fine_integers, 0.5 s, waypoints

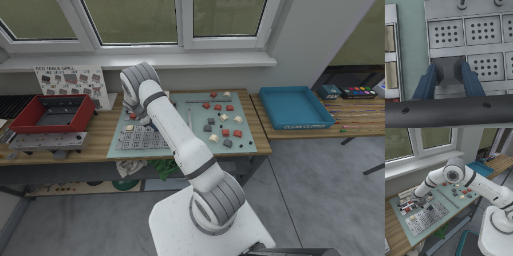R 629 38 39, -18 -39 -90, -91 42 0, 35. Base. Head -27 52. Camera -9 116 793, 55 -28 -79, -46 -89 0
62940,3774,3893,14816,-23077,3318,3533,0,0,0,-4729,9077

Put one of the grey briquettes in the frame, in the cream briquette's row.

62955,3774,3828,14820,-23085,3325,5033,-11,-2,3,-4722,9074
